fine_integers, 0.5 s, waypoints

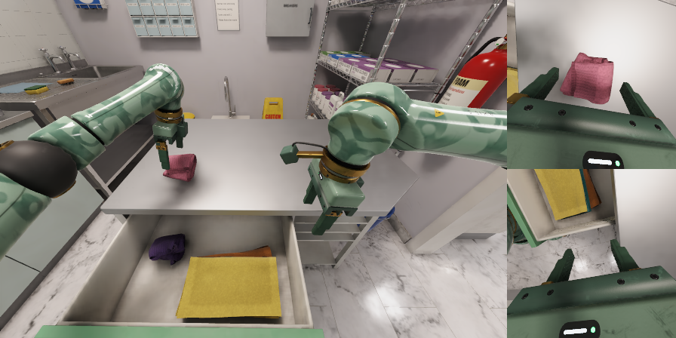R 441 -128 918, 1 11 -99, 100 0 1, 66. L 675 258 908, -2 20 -98, 100 0 -2, 110. Base. Head 0 40. Camera 226 0 1221, 77 0 -64, 0 -100 0
44114,-12770,91846,-21726,-21661,-1238,6573,67471,25787,90849,-21052,-21033,-1970,10993,0,0,0,-5,6966

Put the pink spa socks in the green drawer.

44097,-12761,91862,-21724,-21656,-1240,6573,67618,25248,85584,-21062,-21052,-2114,10993,24,-20,0,5,6967
